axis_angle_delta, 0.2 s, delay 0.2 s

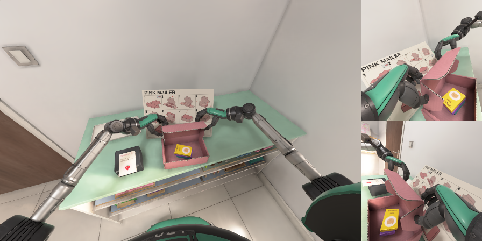R 508 -177 181, -3 55 -83, 70 61 38, 37, tips 14 20 124, 21 72 125, 4 72 125, -13 73 122, -27 75 109. L 503 15 179, 1 -55 -84, -75 56 -37, 37, tips 13 -21 124, 21 -73 126, 4 -73 125, -13 -73 122, -27 -75 109. Base. Head -8 42. Camera 104 -12 629, 70 -10 -70, -14 -99 1

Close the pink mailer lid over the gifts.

right position: -2.9 0.2 -1.5; rotation: 0.19 -0.97 0.13 14.9; gripper: 3.4; thumb: 0.3 0.3 0.0; index: 0.0 0.0 0.0; middle: 0.0 0.0 0.0; ring: 0.0 0.0 0.0; little: 0.0 0.0 0.0
left position: -2.9 -0.4 -1.5; rotation: -0.09 -0.99 -0.14 14.8; gripper: 3.5; thumb: 0.5 -0.2 -0.1; index: 0.0 0.0 0.0; middle: 0.0 0.0 0.0; ring: 0.0 0.0 0.0; little: 0.0 0.0 0.0
base: 0.0 0.0 0.0
